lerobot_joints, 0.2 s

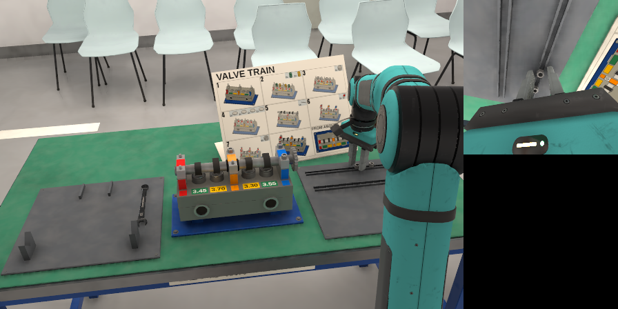R joints 8 14 99 0 67 45, 762 -104 808, 0 0 -100, 80 59 0, 27. Camera -269 224 1500, 85 3 -53, 0 -100 -5
{"j1.pos": 8.4, "j2.pos": 13.6, "j3.pos": 99.4, "j4.pos": -0.1, "j5.pos": 66.8, "j6.pos": 45.2, "grip.pos": 24}

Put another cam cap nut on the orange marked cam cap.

{"j1.pos": 8.4, "j2.pos": 13.6, "j3.pos": 99.3, "j4.pos": -0.1, "j5.pos": 66.9, "j6.pos": 45.2, "grip.pos": 0}
